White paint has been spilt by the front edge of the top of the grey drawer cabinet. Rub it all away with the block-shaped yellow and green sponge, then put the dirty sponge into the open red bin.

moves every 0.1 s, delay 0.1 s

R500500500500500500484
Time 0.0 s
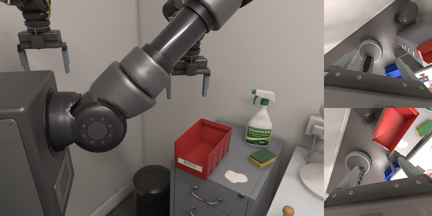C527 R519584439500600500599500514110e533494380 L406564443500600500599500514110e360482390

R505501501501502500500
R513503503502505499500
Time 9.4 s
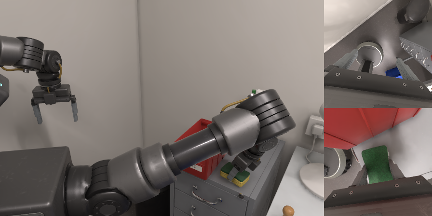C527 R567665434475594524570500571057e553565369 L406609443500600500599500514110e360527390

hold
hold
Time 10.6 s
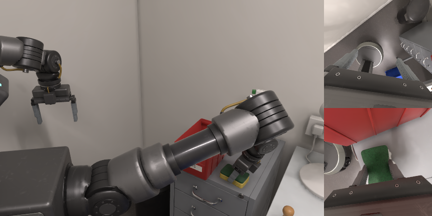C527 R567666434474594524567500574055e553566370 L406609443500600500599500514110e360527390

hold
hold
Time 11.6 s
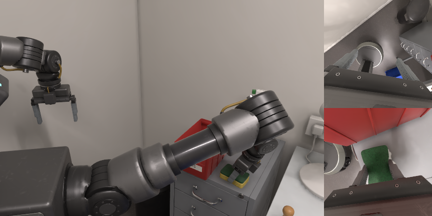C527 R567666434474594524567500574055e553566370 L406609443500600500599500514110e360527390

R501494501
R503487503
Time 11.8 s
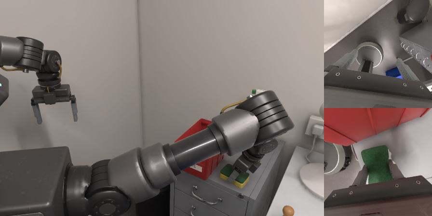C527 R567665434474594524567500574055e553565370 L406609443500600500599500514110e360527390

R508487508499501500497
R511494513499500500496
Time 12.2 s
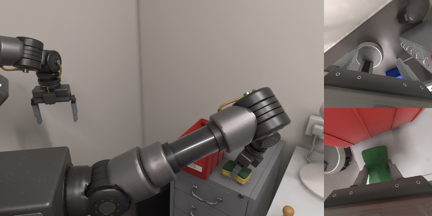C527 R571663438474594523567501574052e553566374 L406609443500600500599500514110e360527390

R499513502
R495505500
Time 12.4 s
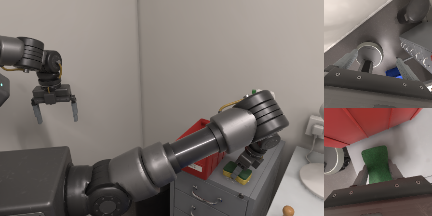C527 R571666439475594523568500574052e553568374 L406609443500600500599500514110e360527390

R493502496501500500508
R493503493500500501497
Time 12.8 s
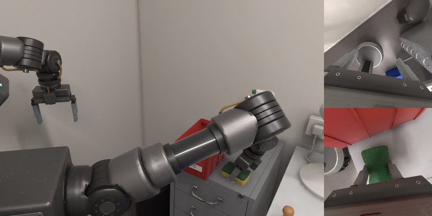C527 R569666437475594524568500574049e553567372 L406609443500600500599500514110e360527390

R506502494
R508502500
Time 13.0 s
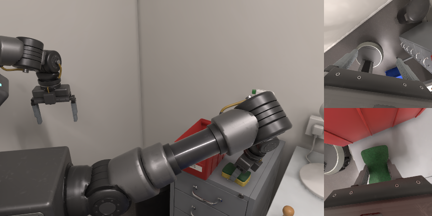C527 R570666436474594523567500574048e554567371 L406609443500600500599500514110e360527390

R505502507
R500502510
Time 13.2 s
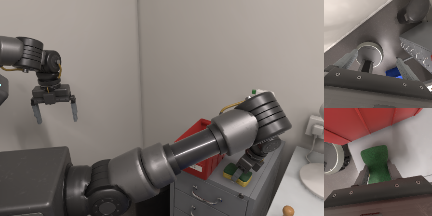C527 R571666436474594523568500574048e554568373 L406609443500600500599500514110e360527390

R493502510
R488502507
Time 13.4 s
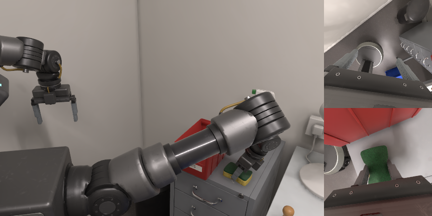C527 R570666438474594523568500574048e554568374 L406609443500600500599500514110e360527390

R486502498
R486501490
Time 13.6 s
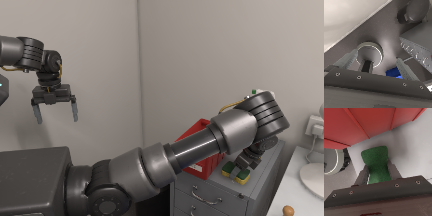C527 R568666439475594523568500574048e553568373 L406609443500600500599500514110e360527390

R494501484
R502502484
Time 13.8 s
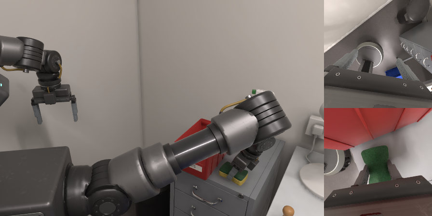C527 R566666436475594523567500574048e553566371 L406609443500600500599500514110e360527390

R510502488
R514502494
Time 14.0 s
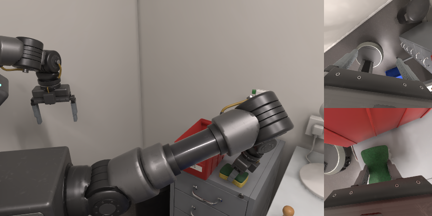C527 R567666434474594523567500574048e554566369 L406609443500600500599500514110e360527390

R516502502
R513502510
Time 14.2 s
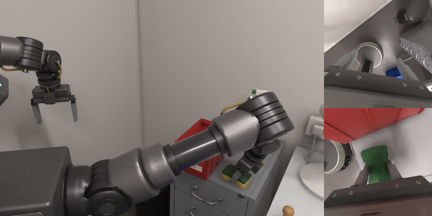C527 R570666434474594523567500574048e554567370 L406609443500600500599500514110e360527390

R506502515
R498502517
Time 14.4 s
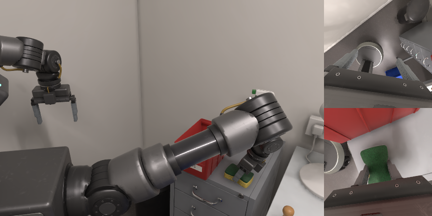C527 R572666436474594523568501574048e554568373 L406609443500600500599500514110e360527390

R491501516e497499511
R487501514
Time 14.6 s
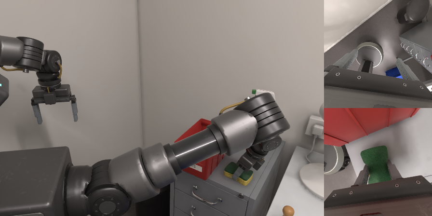C527 R571666439474594523568501574048e553569375 L406609443500600500599500514110e360527390

R483502505
R480502495
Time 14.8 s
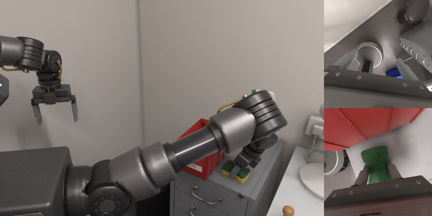C527 R568666441475594523568500574048e553568376 L406609443500600500599500514110e360527390

R480501484
R484501478
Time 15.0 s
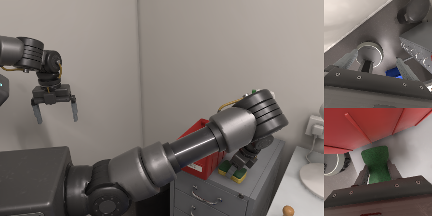C527 R565666439475594523568500574048e553566373 L406609443500600500599500514110e360527390

R497501477500500500500
R510502478
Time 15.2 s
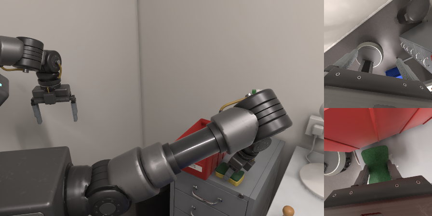C527 R563666435475594524567500574048e553565369 L406609443500600500599500514110e360527390

R519502482
R523502487
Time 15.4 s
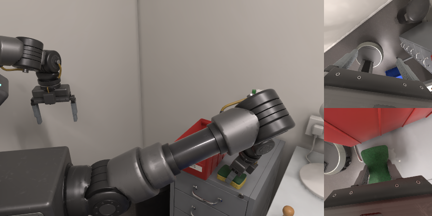C527 R566666431475594524567500574048e553564367 L406609443500600500599500514110e360527390

R523502499
R521502511 L500500500
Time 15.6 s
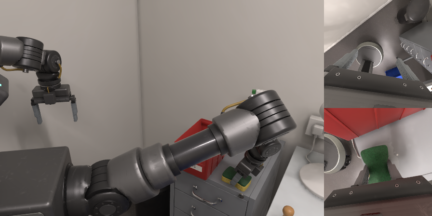C527 R570666430474594524567500574048e553565368 L406609443500600500599500514110e360527390

R518502521
R514502524
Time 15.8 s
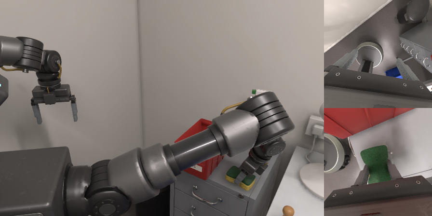C527 R574666433474594523567500574048e554568371 L406609443500600500599500514110e360527390

R503502524
R490502520
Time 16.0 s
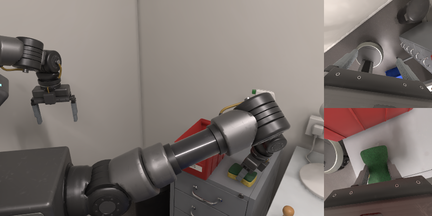C527 R576666438474594523567500574048e554570375 L406609443500600500599500514110e360527390

R481501517
R476501513
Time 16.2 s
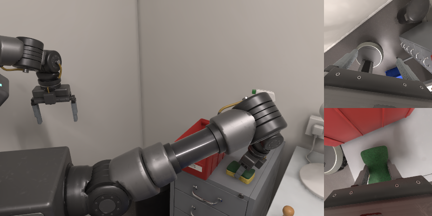C527 R572666441475594523567500574048e553569377 L406609443500600500599500514110e360527390

R477502501
R478502488
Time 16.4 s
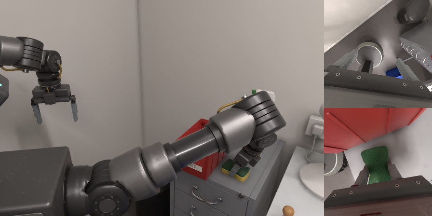C527 R568666443475594523567500574048e553569376 L406609443500600500599500514110e360527390

R481501478
R486501474
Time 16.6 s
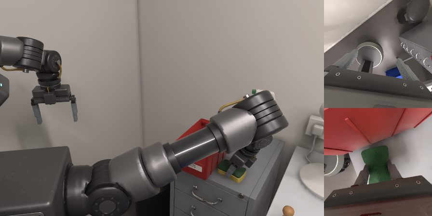C527 R564666439475594524568499574048e553567372 L406609443500600500599500514110e359527390

R497501475
R510502479
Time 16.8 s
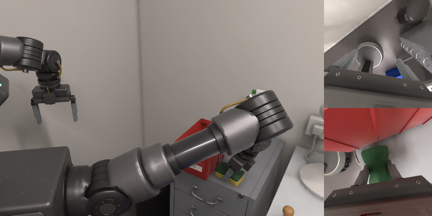C527 R563666434475594524568499574048e553565368 L406609443500600500599500514110e360527390

R519502483
R523502487
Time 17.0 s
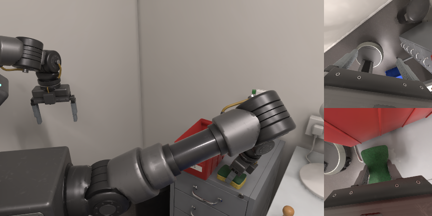C527 R566666431475594524567500574048e553565367 L406609443500600500599500514110e360527390

R523502498
R521502511
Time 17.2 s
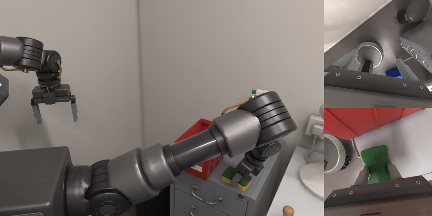C527 R570666430474594523567500574048e554566367 L406609443500600500599500514110e360527390

R518502521
R514502523
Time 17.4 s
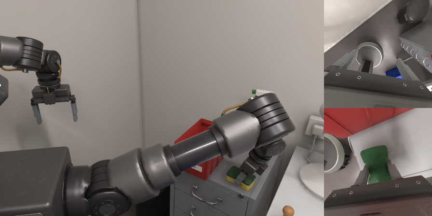C527 R574666433474594523567500574048e554568371 L406609443500600500599500514110e360527390

R502502515
R492501505e498497502
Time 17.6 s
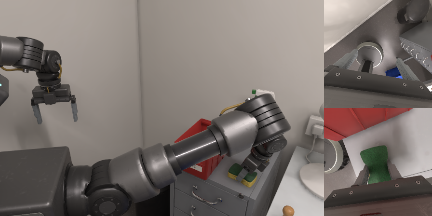C527 R576666437474594523567500574048e554570374 L406609443500600500599500514110e360527390

R489501500
L500500500
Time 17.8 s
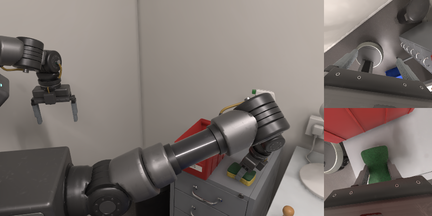C527 R574666437475594523568500574048e553568374 L406609443500600500599500514110e360527390

hold
hold
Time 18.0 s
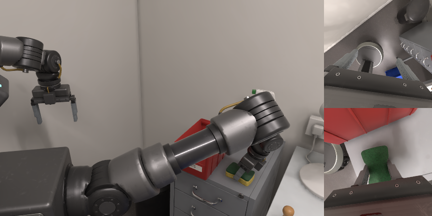C527 R573666437475594523568500574048e553568374 L406609443500600500599500514110e360528390

hold
R498491501499500499500
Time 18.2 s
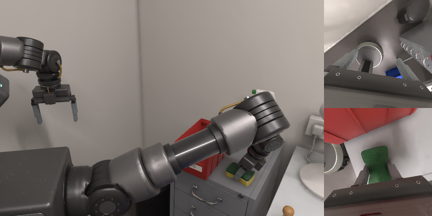C527 R573666437475594523567500574048e553568374 L406609443500600500599500514110e360528390

R497479502498499498500
R496463504497497497500
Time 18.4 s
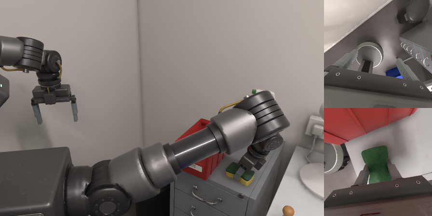C527 R573663437476595522567500574048e552566374 L406609443500600500599500514110e360528390

R496451505497496496500
R496443506496495495500
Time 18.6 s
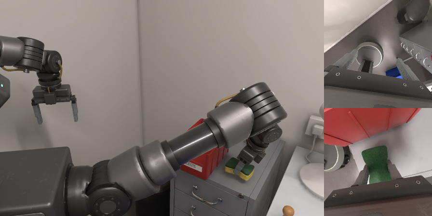C527 R572654438478595519565500576048e549559375 L406609443500600500599500514110e360528390

R495441507496495495500
R493443509496495495500
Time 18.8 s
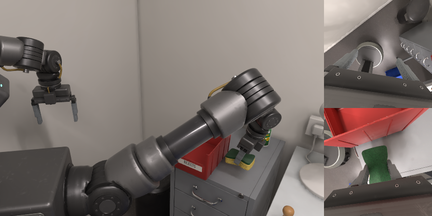C527 R571643440480597516563500578048e544552377 L406609443500600500599500514110e360528390

R489445512496495495500
R479456519497496496500
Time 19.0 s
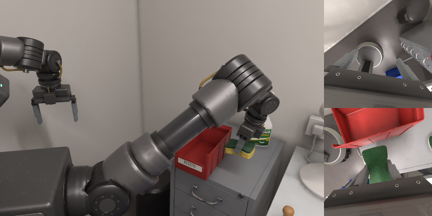C527 R570632442483598513560499580048e538545380 L406609443500600500599500514110e360528390

R468470527498498498500
R459487534499499499500
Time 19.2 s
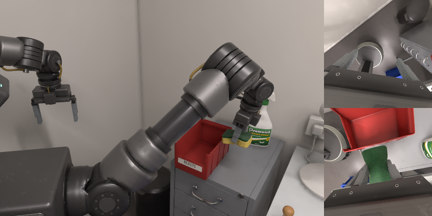C527 R564625446485598511559500581048e533541383 L406609443500600500599500514110e360528390

R456499536
R455504536e485496523
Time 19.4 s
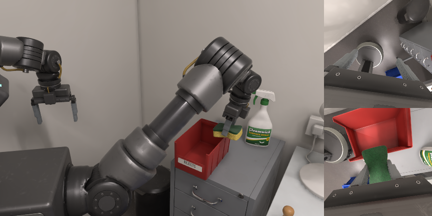C527 R555625454486598511558500581048e531540387 L406609443500600500599500514110e360528390

R458503534500500500500e485497523
R465500528e487499520
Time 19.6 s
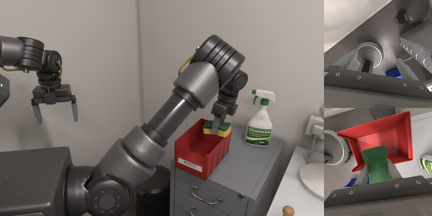C527 R547626460486598510558500581048e527539392 L406609443500600500599500514110e360527390

R474500521500499500500
R487500511
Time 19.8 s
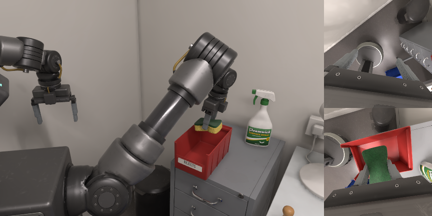C527 R542626465486599510558500581048e525540395 L406609443500600500599500514110e360528390

hold
hold
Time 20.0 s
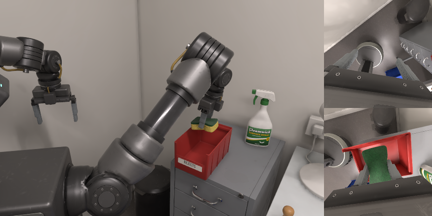C527 R541626466486599510558500582048e525540396 L406609443500600500599500514110e360528390

hold
hold
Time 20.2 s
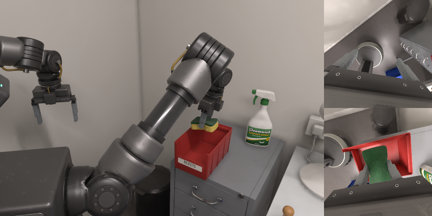C527 R541626466486598510558500582048e525540396 L406609443500600500599500514110e360528390

R500510500
R500521500
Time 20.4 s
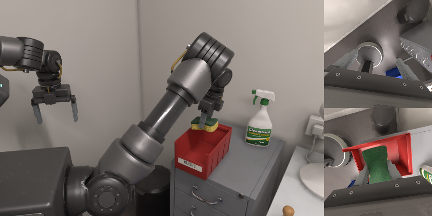C527 R541626466486598510558500582048e525540396 L406609443500600500599500514110e360528390

R500535500
R500545500
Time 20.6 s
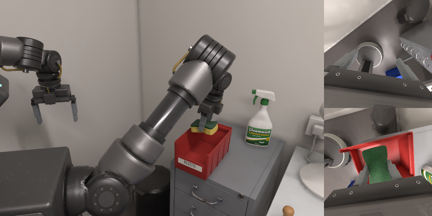C527 R541633466486598510557500582048e527543397 L406609443500600500599500514110e360528390

R500550500
R500551499
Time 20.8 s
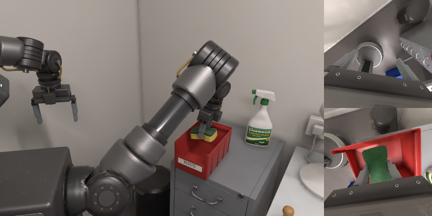C527 R541642466486598510558500582048e530548399 L406609443500600500599500514110e360528390

R500545500
R500539499
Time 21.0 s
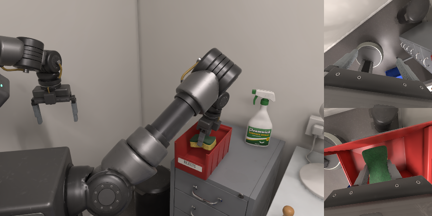C527 R541652466486598510558500582048e533552401 L406609443500600500599500514110e360528390

R499530500
R499522499
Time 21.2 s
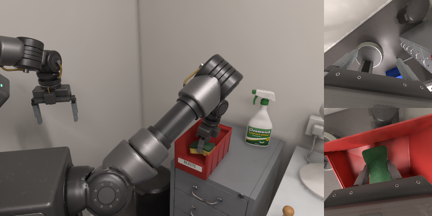C527 R541658466486598510558500582048e534556403 L406609443500600500599500514110e360528390

R500512500
R500505500
